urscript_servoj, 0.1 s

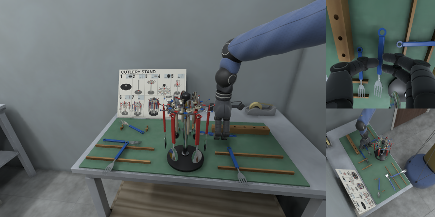R joints 60 54 -83 87 -71 -17 -60, 719 -452 55, 0 0 -100, -100 1 0, 6, tips 0 -15 159, 15 13 160, -15 13 160. Torso joints 895. Base. Camera 76 -320 504, 88 16 -44, 15 -99 -5
servoj([1.0389, 0.9461, -1.4534, 1.5229, -1.2323, -0.2922, -1.0534])
rq_move(245)
set_thumb([0.000, -0.015, 0.159])
set_index([0.015, 0.013, 0.160])
set_middle([-0.015, 0.013, 0.160])
set_torso([0.895])
set_base([0.000, 0.000, 0.0000])

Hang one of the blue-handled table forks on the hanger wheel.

servoj([1.0342, 0.9525, -1.4467, 1.5300, -1.2275, -0.2888, -1.0342])
rq_move(255)
set_thumb([0.000, -0.010, 0.156])
set_index([0.015, 0.008, 0.158])
set_middle([-0.015, 0.009, 0.158])
set_base([0.000, 0.000, 0.0004])
